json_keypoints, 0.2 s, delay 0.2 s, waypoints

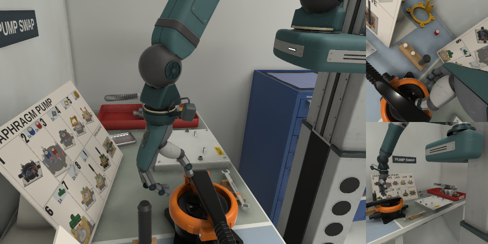R 447 348 154, -59 -14 -80, 78 19 -60, 44, tips 15 18 125, 21 76 126, 4 76 125. Base. Camera 455 801 478, -3 -92 -39, -100 2 4
{"arm": {"points": [516.9, 365.3, 249.5, 422.0, 342.3, 172.9, 471.4, 354.2, 134.6], "thumb": [15.2, 17.7, 124.6], "index": [20.9, 76.3, 125.5], "middle": [4.0, 76.5, 125.1]}, "base": [0.0, 0.0, 0.000]}

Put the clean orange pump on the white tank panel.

{"arm": {"points": [517.0, 365.5, 204.4, 421.8, 342.2, 128.1, 471.6, 354.3, 89.3], "thumb": [15.0, 17.0, 123.9], "index": [21.5, 77.0, 124.9], "middle": [3.7, 76.8, 125.1]}, "base": [0.0, 0.0, 0.001]}
